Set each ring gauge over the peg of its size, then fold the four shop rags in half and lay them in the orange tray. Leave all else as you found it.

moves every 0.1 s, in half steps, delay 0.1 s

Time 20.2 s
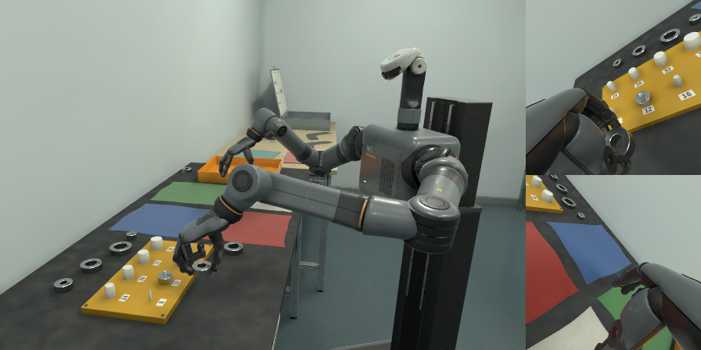C516 R478593599500600500403500477096t517487622i529606624m506607625r482607621e562595650 L466601442500600500600500509035t517484623i525432625m506433624r486457556e578565421

L473492582500510500500e459498526
L473492582501510502500
L473492582501508502500
L473494582500508500500
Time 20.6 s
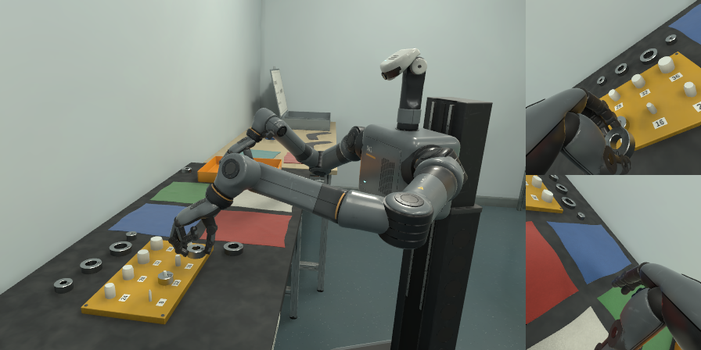C516 R478593599500600500403500477096t517487622i529606624m506607625r482607621e562595650 L460599460500600499600500503035t517484623i525432625m506433624r486457556e568565427

L474492584500510500500
L474492584500508500500
L473492582501508502500
L476500577501508502500
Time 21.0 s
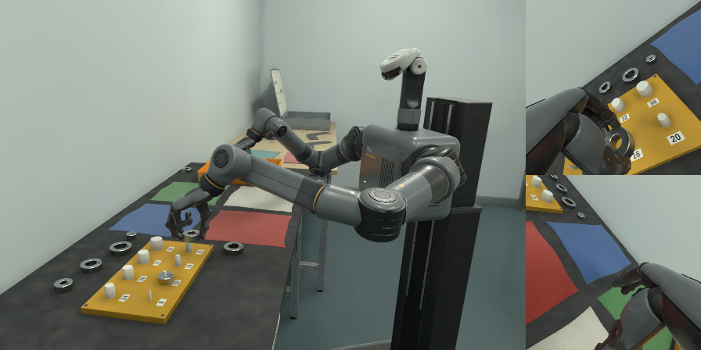C516 R478593599500600500403500477096t517487622i529606624m506607625r482607621e562595650 L454598478500600499600500496035t517484623i525432625m506433624r486457556e558566436

L479510568500506500500
L486520554500504500500e478502531
L494528531
L497522513
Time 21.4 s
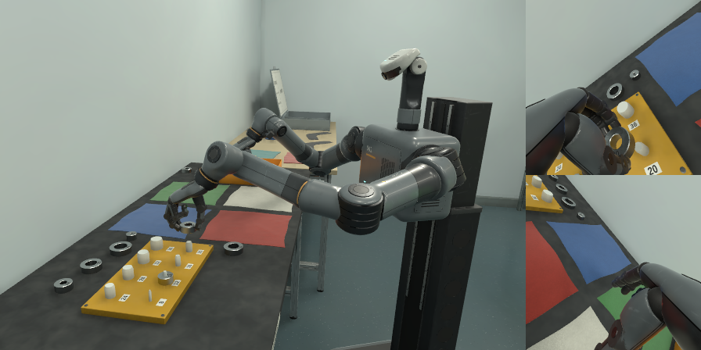C516 R478593599500600499403500477096t517487622i529606624m506607625r482607621e562595650 L450600493500600499600500492035t517484623i525432625m506433624r486457556e551567445

L501510502
hold
hold
hold
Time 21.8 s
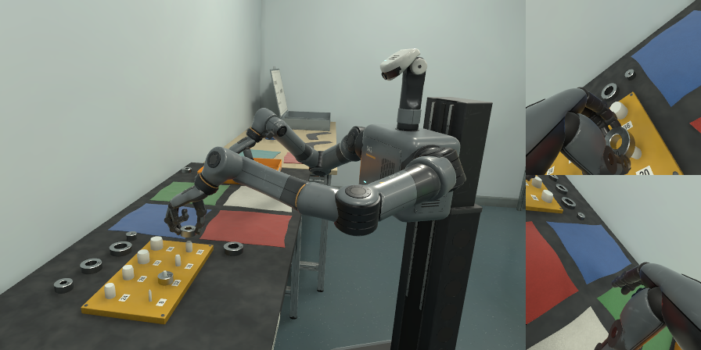C516 R478593599500600499403500477096t517487622i529606624m506607625r482607621e562595650 L449603495500600499600500492035t517484623i525432625m506433624r486457556e551568446

L500504500
L500510500502500499500
L500516500
L500520500502502499500
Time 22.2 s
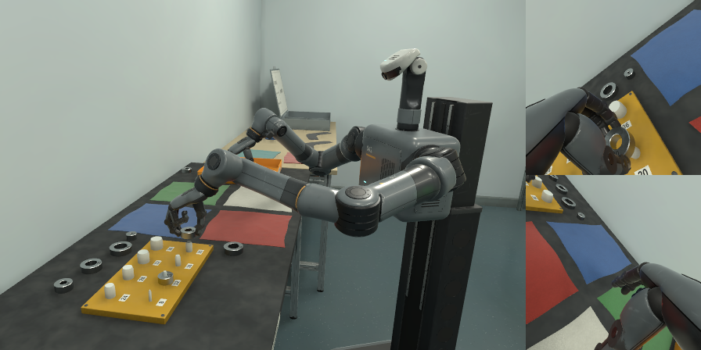C516 R478593599500600499403500477096t517487622i529606624m506607625r482607621e562595650 L449605495500600500600500492035t517484623i525432625m506433624r486457556e551568446

L502524499
L502524499
L501522502
L501522502
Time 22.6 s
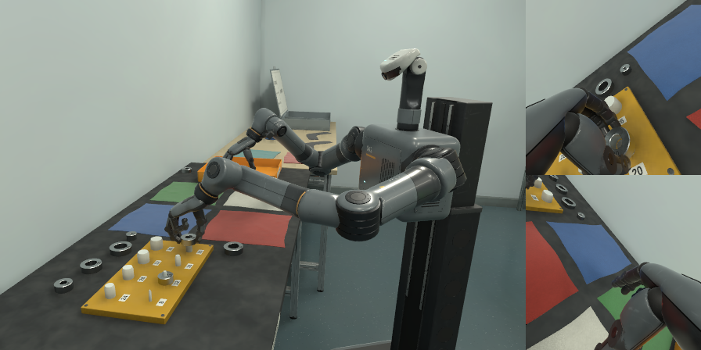C516 R478593599500600499403500477096t517487622i529606624m506607625r482607621e562595650 L449611495500600501600500491035t517484623i525432625m506433624r486457556e552572446

L500520500
L500518500
L500514500
L500510500
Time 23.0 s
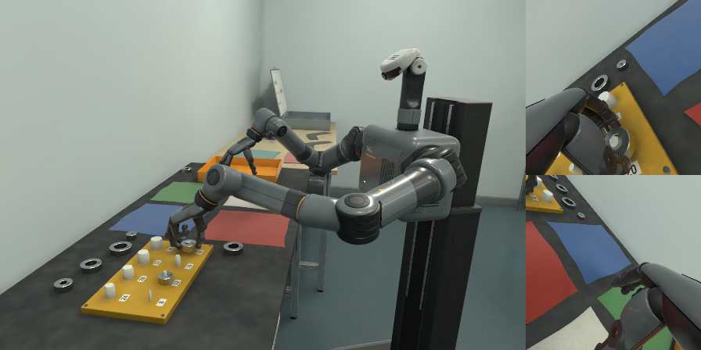C516 R478593599500600499403500477096t517487622i529606624m506607625r482607621e562595650 L449615495500600501600500491035t517484623i525432625m506433624r486457556e552574446

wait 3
L502500499t501488498i499507498m500505498
Lt500501500i500501500m500501500
Li500499500m500499500
Lt500501500i500498500m500498500
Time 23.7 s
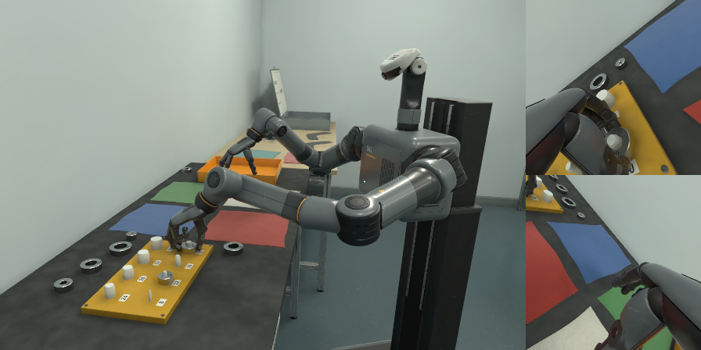C516 R478593599500600499403500477096t517487622i529606624m506607625r482607621e562595650 L449616495500600501600500491037t517485623i525431625m506433624r486457556e552574446

L500500500t500501500i500498500m500497500
Lt500502500i500497500m500497500
Lt500507500i501489500m500488500r500501504
Li501489500m500487500r500501505
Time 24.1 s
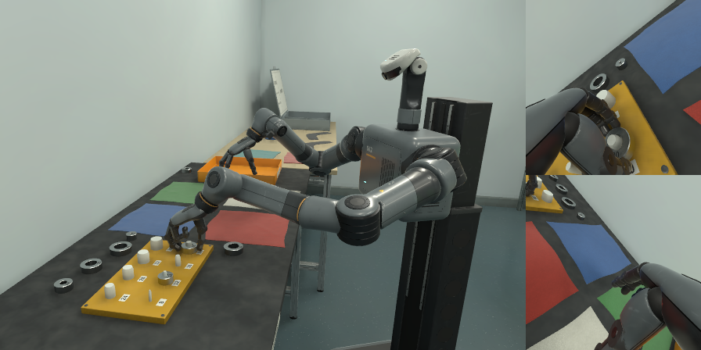C516 R478593599500600499403500477096t517487622i529606624m506607625r482607621e562595650 L449616495500600501600500491043t517488624i526428625m506430624r486457557e552574446

Lt500503500r500501505
Lt500499500r500501505
Lt500496500r500501505
Lr500501504
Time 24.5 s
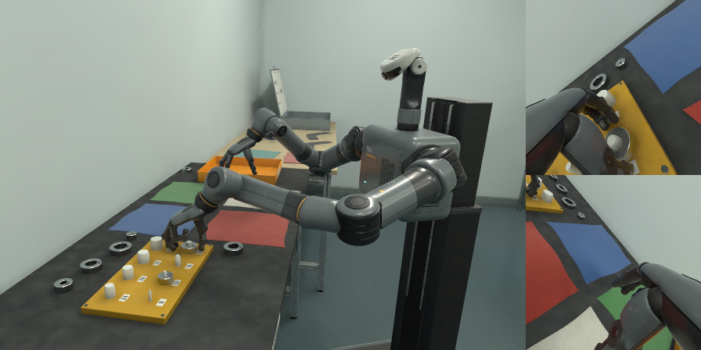C516 R478593599500600499403500477096t517487622i529606624m506607625r482607621e562595650 L449616495500600501600500491058t517492624i527418625m506417624r487459563e552574446

hold
hold
L500478500t500501500i500498500m500499500
L504456501t500503500i500497500m500497500
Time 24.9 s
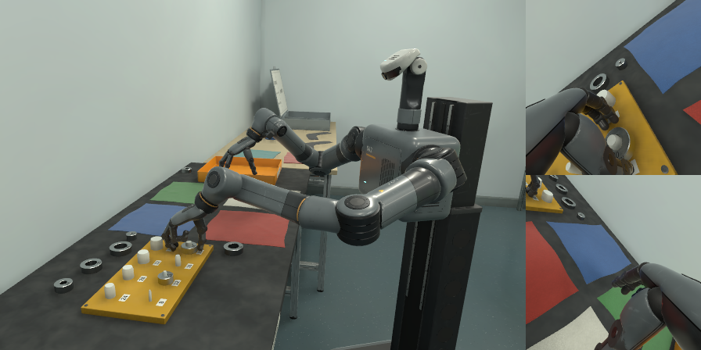C516 R478593599500600499403500477096t517487622i529606624m506607625r482607621e562595650 L449614495500600501600500491055t517489624i527418625m506417624r487459566e552573446

L518440503t500504500i500496500m500496500
L538440508t500503500i500498500m500498500e513474473
L563456516t500505500i500495500m500496500
L578476520t500502500i500498500m500498500
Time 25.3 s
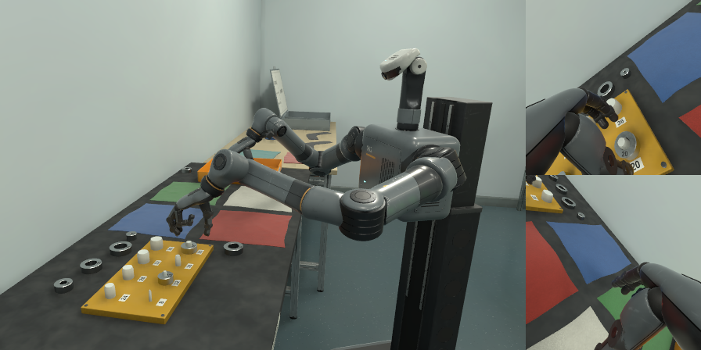C516 R478593599500600499403500477096t517487622i529606624m506607625r482607621e562595650 L457603497500600501600500491063t516493624i527414625m506414624r487459566e555569441

L585486522t500506500i501494500m500494500
L585488522t500502500i500498500m500497500
L576502518t500505500i501495500m500495500
L560518514e523506479
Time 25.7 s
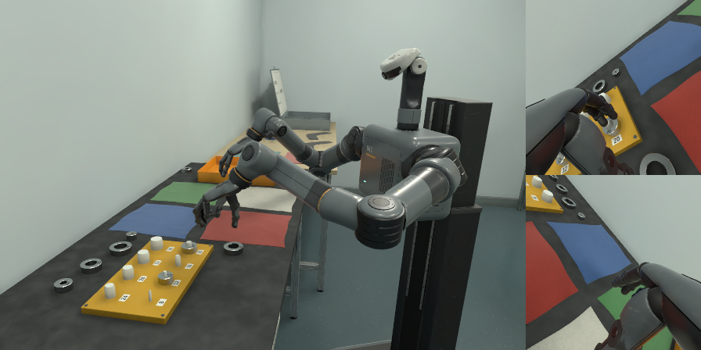C516 R478593599500600499403500477096t517487622i529606624m506607625r482607621e562595650 L473600501499600501600501491071t516497624i528409625m506409624r487459566e560570435

L534530509m500497500
L514532505
L505522503
hold
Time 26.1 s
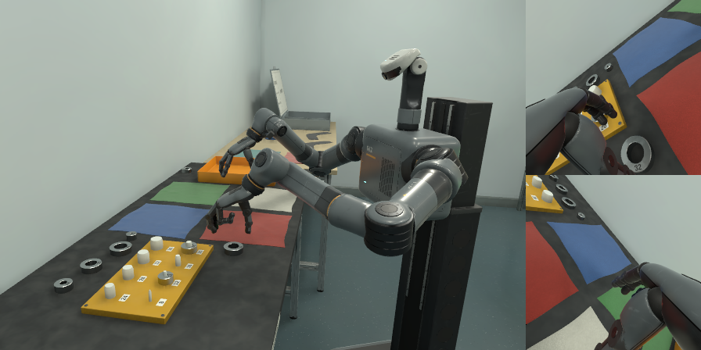C516 R478593599500600499403500477096t517487622i529606624m506607625r482607621e562595650 L479606502500600501600500491077t516500624i528407625m506406624r487459566e564572432

hold
hold
L500514500500510500500t501499500m500501500
L500530500498518501500i500502500m500502500
L502538499498518501500t500496500
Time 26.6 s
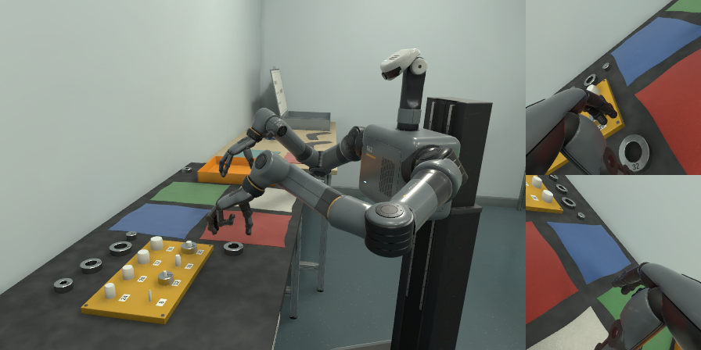C516 R478593599500600499403500477096t517487622i529606624m506607625r482607621e562595650 L480608503500600500599500488077t516500624i528407625m506406624r487459566e564573432

L502540499500514500500t500498500i500501500m500502500
L502544499t500497500i500501500m500502500
L500542500501502502500t500501500m500501500
L500528500t500501500
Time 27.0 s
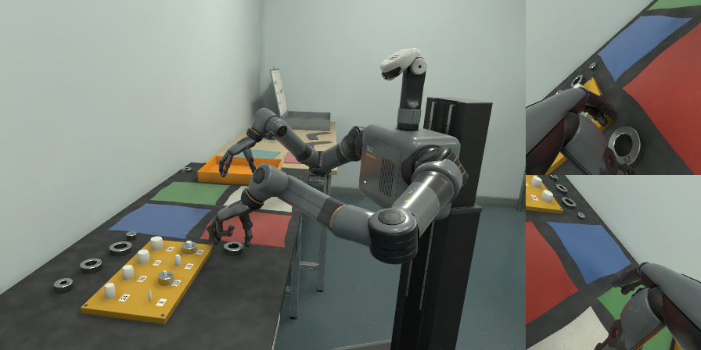C516 R478593599500600499403500477096t517487622i529606624m506607625r482607621e562595650 L480616502500600500598500478072t517497624i528408625m506408624r487459566e566577431

Lt500501500
hold
hold
Lt500497500i500502500m500503500
Lt500495500i500504500m500505500
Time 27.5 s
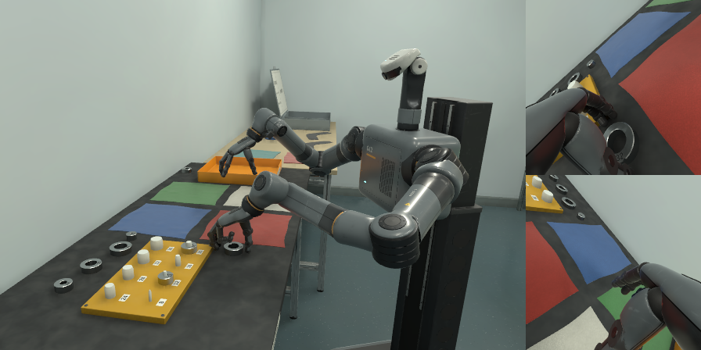C516 R478593599500600499403500477096t517487622i529606624m506607625r482607621e562595650 L480620502499600500597501478072t517498624i528409625m506410624r487459566e567578431

Lt500495500i500504500
Lt500495500i500504500m500505500
Lt500495500i500505500m500505500
Lm500505500
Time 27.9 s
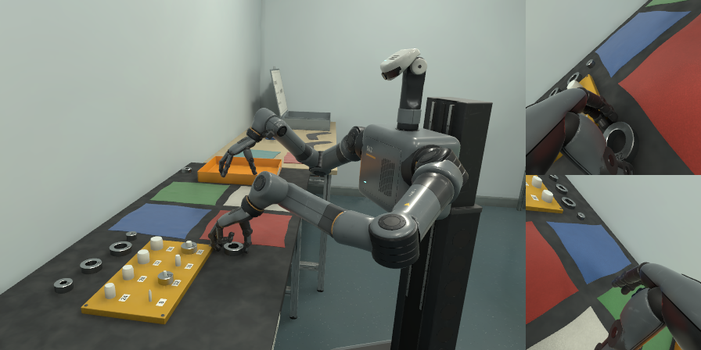C516 R478593599500600499403500477096t517487622i529606624m506607625r482607621e562595650 L480620502499600500597501478060t517492624i527414625m506417624r487459566e567578431

Lt500501500i500505500m500505500
Lt500501500i500505500m500505500
Li500505500m500505500
Li500505500m500505500
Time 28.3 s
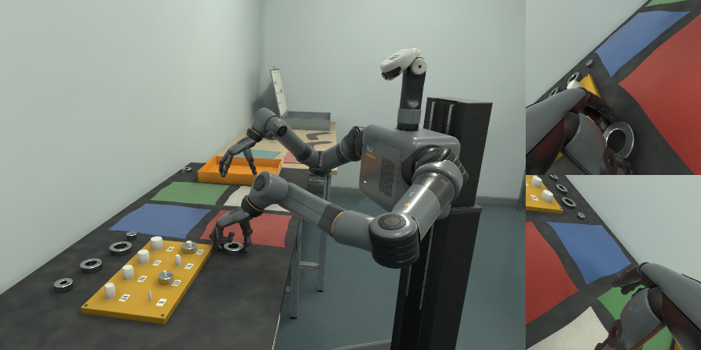C516 R478593599500600499403500477096t517487622i529606624m506607625r482607621e562595650 L480620502499600500597501478055t517492624i527420625m506422624r487459566e567578431

Li500505500m500505500
Li500505500m500499500
Lt500498500i500501500m500501500
Lt500489500i500504499m500504499r500500499
Lt501479498i499508498m500509497r500500497
Lt502474497i499511498m500511497
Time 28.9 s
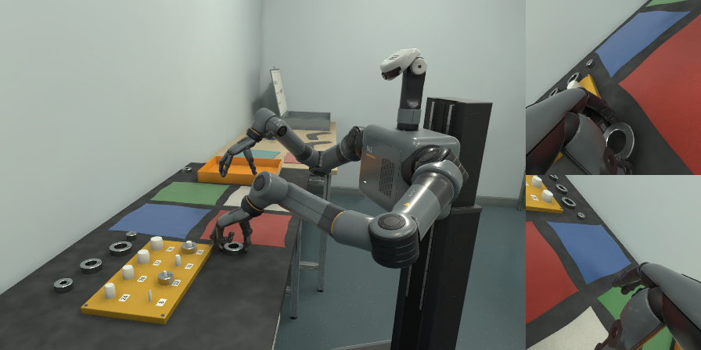C516 R478593599500600499403500477096t517487622i529606624m506607625r482607621e562595650 L480620503499600500597501478050t517491624i526424625m506425624r487459566e567578431

Li499511498r500500497
Lt502475496i499513498m500513497r500500497
hold
Lr500500497
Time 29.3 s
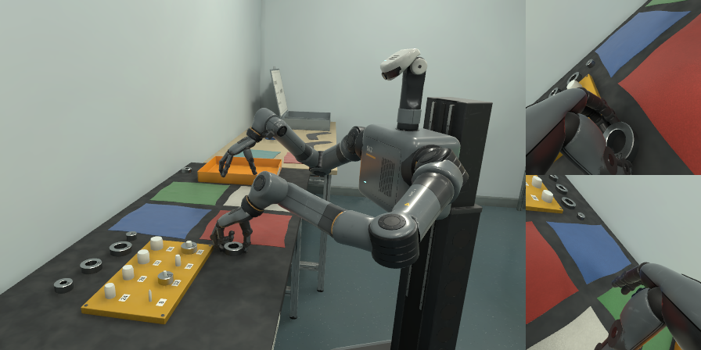C516 R478593599500600499403500477096t517487622i529606624m506607625r482607621e562595650 L480620502500600500597500478048t517489624i526424624m506426624r487459562e567578431

hold
L500496500r500499497
L500478500
L500456500
L503432495r500499498e494464493
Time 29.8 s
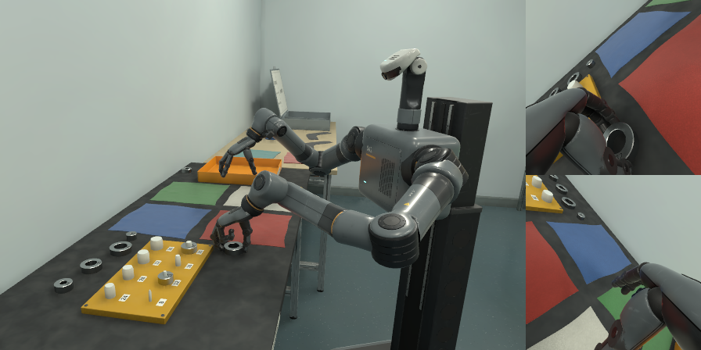C516 R478593599500600499403500477096t517487622i529606624m506607625r482607621e562595650 L480619502500600500597500478048t517490624i526424625m506426625r487459558e567578431

L506420484e499456488
L511434458500492500500e518466476
L517458433499484498500e535472468
L521476417499480498500
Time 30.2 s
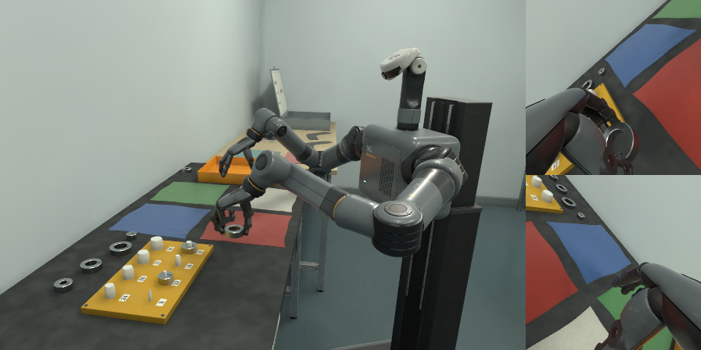C516 R478593600500600499403500477096t517487622i529606624m506607625r482607621e562595650 L481604498499600500598501480048t517490624i526424625m506426625r486458556e568571428

L522486413500480500500
L522488413500480500500
L522488415499482498500
L522490413499482498500
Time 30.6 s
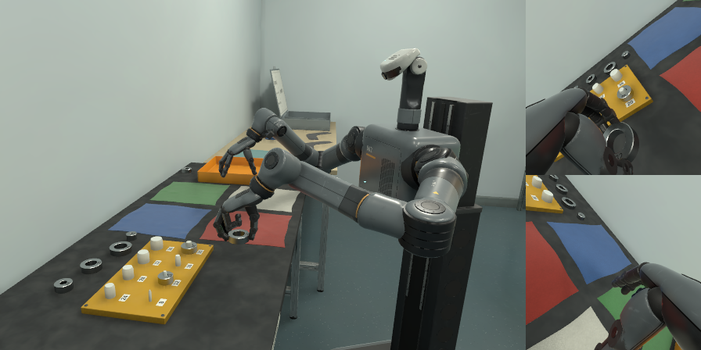C516 R478593599500600499403500477096t517487622i529606624m506607625r482607621e562595650 L486600477500600500600500496048t517490624i526424625m506426625r486458556e582565418

L522490415500482500500
L522488415500482500500
L522488413499480498500e552462484
L519490420499482498500e547464489
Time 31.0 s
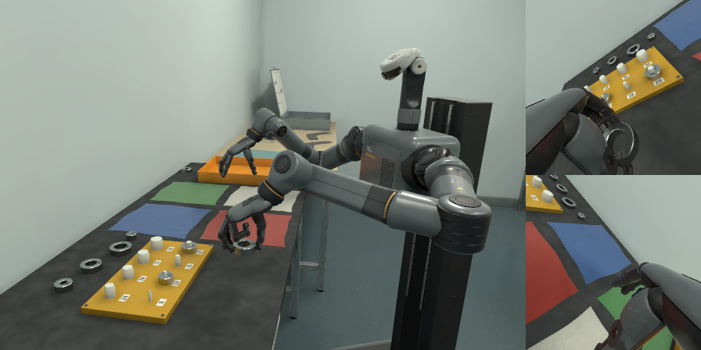C516 R478593599500600499403500477096t517487622i529606624m506607625r482607621e562595650 L490598461500600500600500509048t517490624i526424625m506426625r486458556e592561415

L518490429500484500500
L516492444498488501500
L510494462498492501500
L505496480
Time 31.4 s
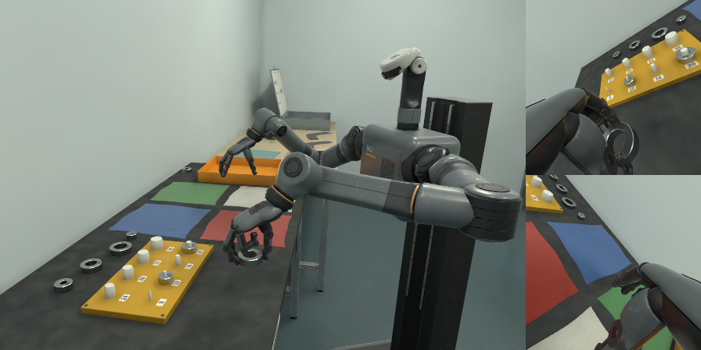C516 R478593599500600499403500477096t517487622i529606624m506607625r482607621e562595650 L494597444500600500598500521048t517490624i526424625m506426625r486458556e602554413

hold
L500498500
hold
B501500499
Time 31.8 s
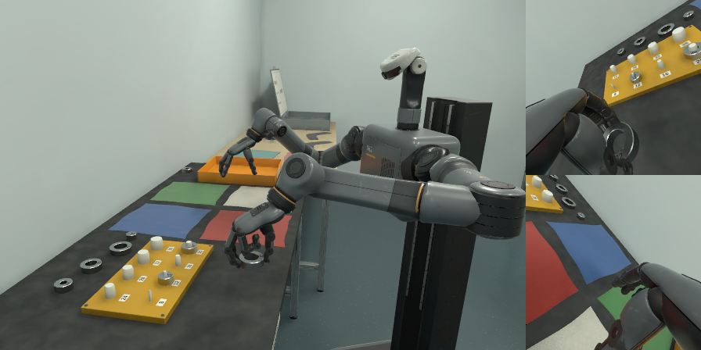C516 R478593599500600499403500477096t517487622i529606624m506607625r482607621e562595650 L494597443500600500598500522048t517490624i526424625m506426625r486458556e603554413

B506500491
B517500477
R497502503 B529499459
L490502503 B540498445
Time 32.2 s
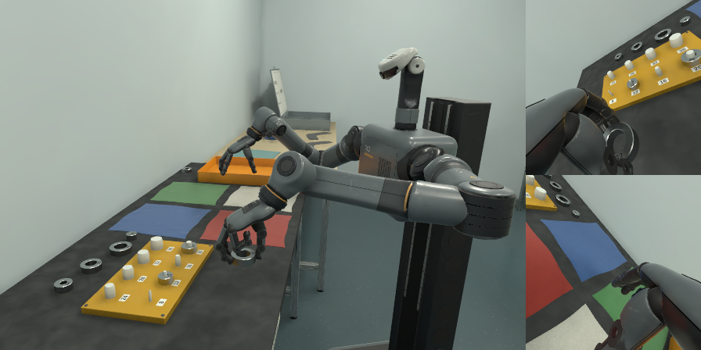C516 R477592604500600500402499481096t517487622i529606624m506607625r482607621e562595651 L487596447499600500598501518048t517490624i526424625m506426625r486458556e596554412

R493506504 L489502505 B546497436
B550497432
B551497432
B549497436
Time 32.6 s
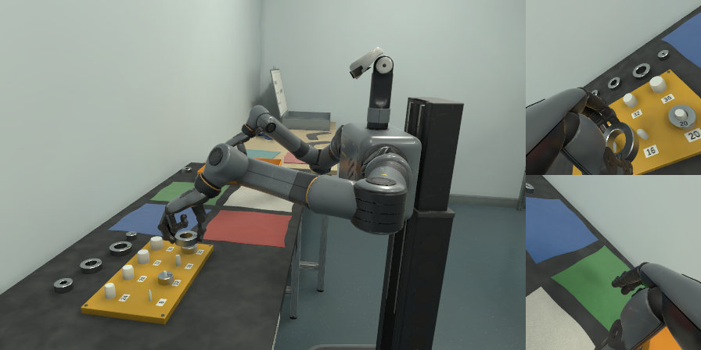C516 R471593629500600500400500501096t517487622i529606623m506607625r482607621e564595657 L449597473500600500600500498048t517490624i526424625m506426625r486458556e553554417

L502498501 B543498443
B534498455
B523499471
R507494496 L509492495 B511499487
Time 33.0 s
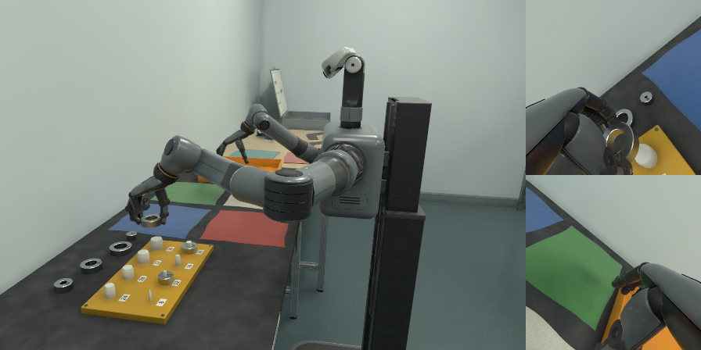C516 R469593650500600499401500517096t517487622i529606623m506607625r482607621e566595663 L422597499500600499598499482048t517490624i526424625m506426625r486458556e514554428

R505494495 L508494492
hold
hold
hold
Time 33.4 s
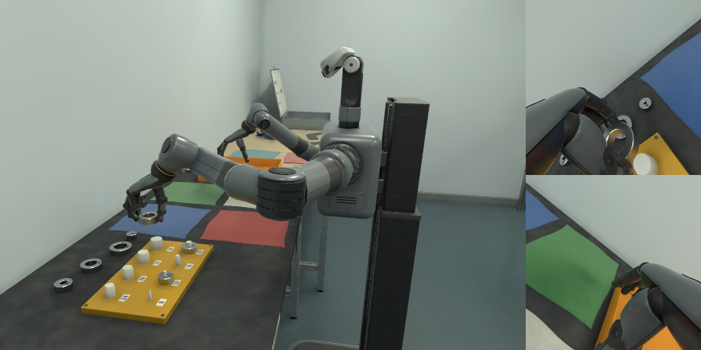C516 R469592650500600500402500518096t517487622i529606623m506607625r482607621e566595663 L422596499500600500598500481048t517490624i526424625m506426625r486458556e509554429

hold
hold
hold
hold
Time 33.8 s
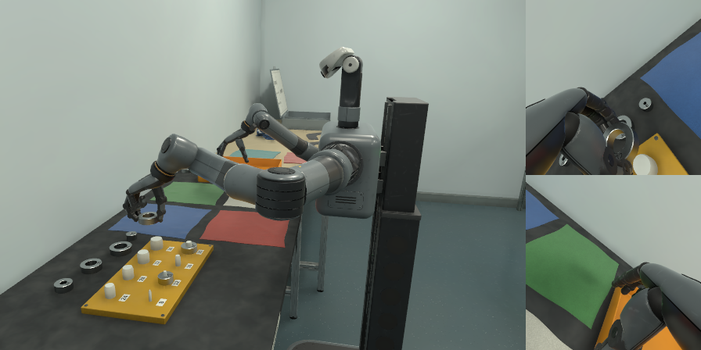C516 R469592650500600499402500518096t517487622i529606623m506607625r482607621e566595663 L421597500500600500598500481048t517490624i526424625m506426625r486458556e509554429

hold
L502500470 B500500500
L504502441500498500500
L505504428500496500500
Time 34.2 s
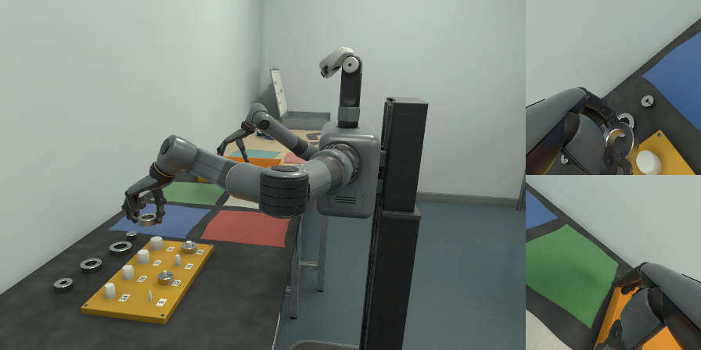C516 R469593650500600499402500518096t517487622i529606623m506607625r482607621e566595663 L421597496500600499598500481048t517490624i526424625m506426625r486458556e511553428

L505508428
L504522439500498500500
L506534453
L505526472
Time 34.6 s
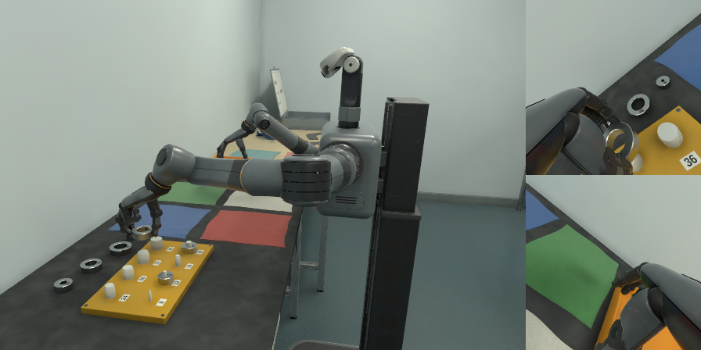C516 R469592650500600499402500518096t517487622i529606623m506607625r482607621e566595663 L423601481500600500599500484048t517490624i526424625m506426625r486458556e520545425

hold
hold
hold
hold
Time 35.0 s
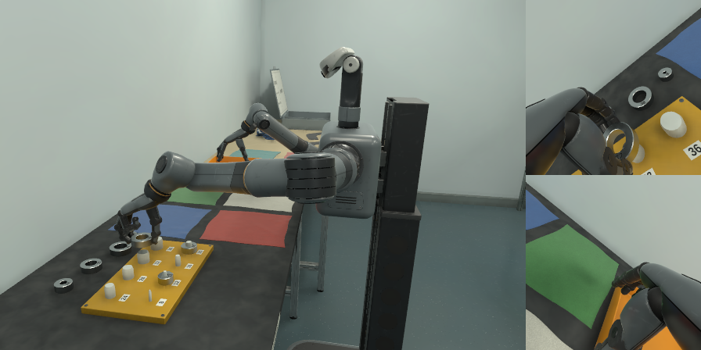C516 R469592650500600499402500518096t517487622i529606623m506607625r482607621e566595663 L423603479500600500599500484048t517490624i526424625m506426625r486458556e522544424

hold
L500504500
L500510500
L500518500
L501522498
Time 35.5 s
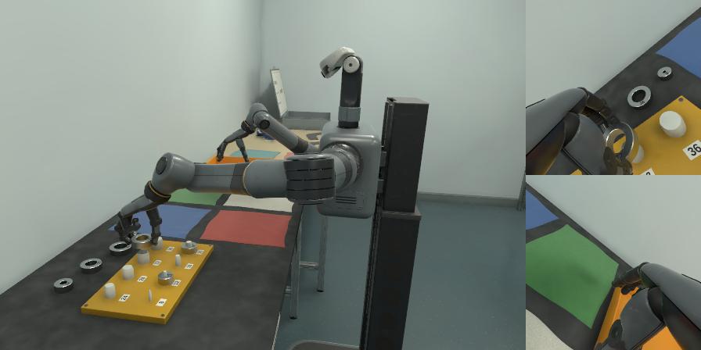C516 R469592650500600499402500518096t517487622i529606623m506607625r482607621e566595663 L423604479500600500599500484048t517490624i526424625m506426625r486458556e522545424

L501524498
L500522500
L501522502
L500522500
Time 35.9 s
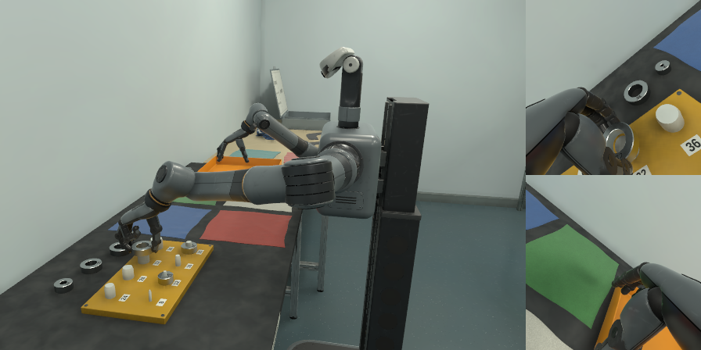C516 R469592650500600499402500518096t517487622i529606623m506607625r482607621e566595663 L423609479500600500599500484048t517490624i526424625m506426625r486458556e521547424

L500522500
L502520499
L502514499
L500508500
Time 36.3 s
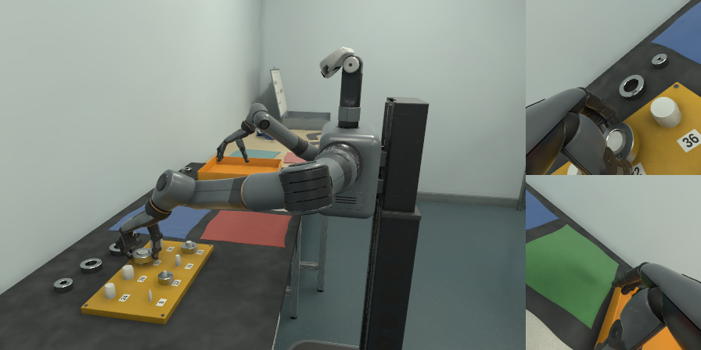C516 R469592650500600499402500518096t517487622i529606623m506607625r482607621e566595663 L423615479500600500599500484048t517490624i526424625m506426625r486458556e521549424

L500504500
hold
hold
Lt500487499i500506499m500507498
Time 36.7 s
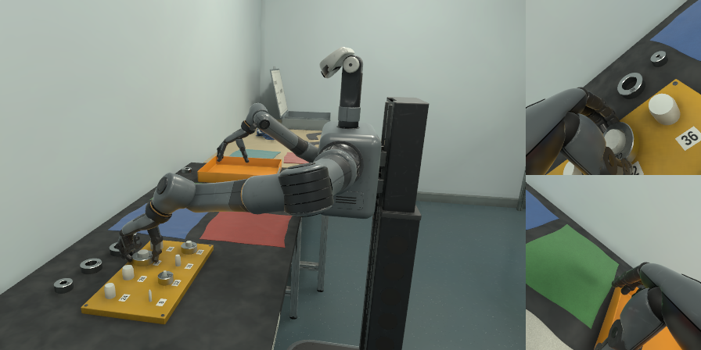C516 R469592650500600499402500518096t517487622i529606623m506607625r482607621e566595663 L423616479500600500599500484050t517492624i526424625m506426625r486458556e521550424

Lt500501500i500501500m500501500
Li500499500m500499500
Lt500501500i500498500m500498500
Lt500501500i500497500m500497500
Lt500502500i500497500m500497500
Lt500507500i501490500m500488500r500501504
Li501490500r500502506
Lt500503500r500502508
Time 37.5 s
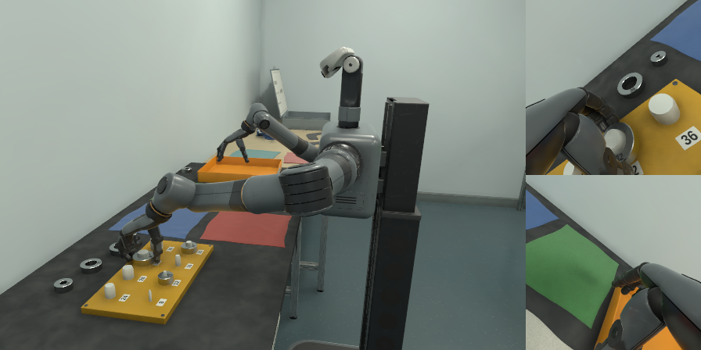C516 R469592650500600499402500518096t517487622i529606623m506607625r482607621e566595663 L423616479500600500599500484058t516494624i527419625m506420625r487458557e521550424

Lt500498500
Lr500500504
hold
Lr500500502
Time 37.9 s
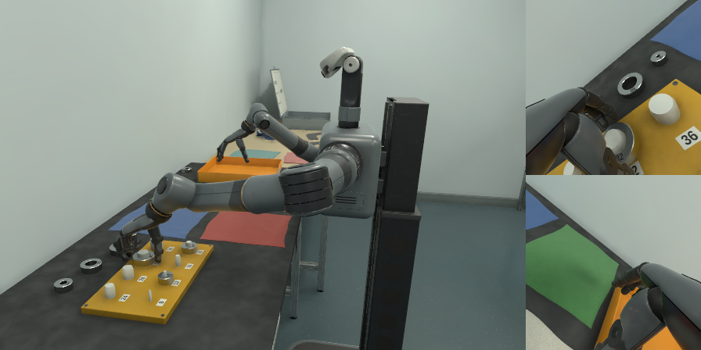C516 R469592650500600499402500518096t517487622i529606623m506607625r482607621e566595663 L423616479500600500599500484068t517496624i527411625m506412625r487460566e521550424

Lt500499500
hold
L500490500m500499500
L500474500
L495458505502496499500t500502500i500498500m500498500
L489450511502492499500
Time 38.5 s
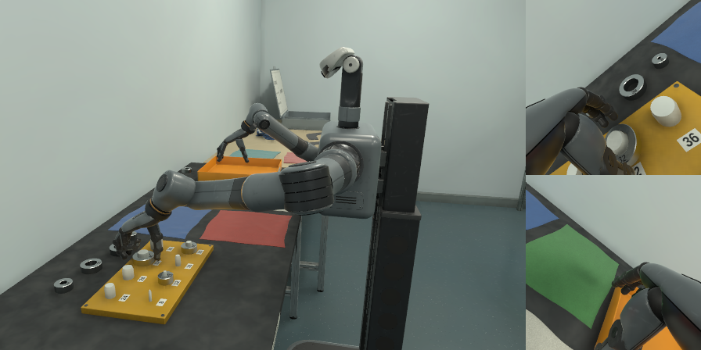C516 R469592650500600499402500518096t517487622i529606623m506607625r482607621e566595663 L423613479500600500599500484068t517495624i527411625m506411625r487460567e521549424

L478456519500488500500i500498500m500498500
L468472527500480500500
L462486533500476500500t500502500i500498500m500498500
L460490536500476500500
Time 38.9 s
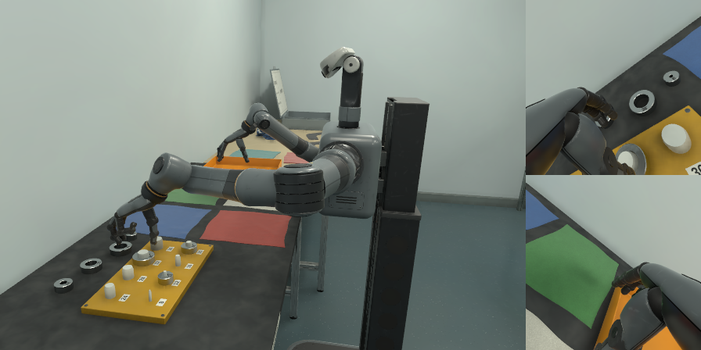C516 R469592650500600499402500518096t517487622i529606623m506607625r482607621e566595663 L418604483500600501600500494071t517497624i528409625m506409625r487460567e516552426

L460490536500476500500t500503500i500498500m500498500e445532532
L460490536500474500500m500498500e442530539
L460490536500474500500t500502500i500498500m500498500
L461492538500474500500m500498500
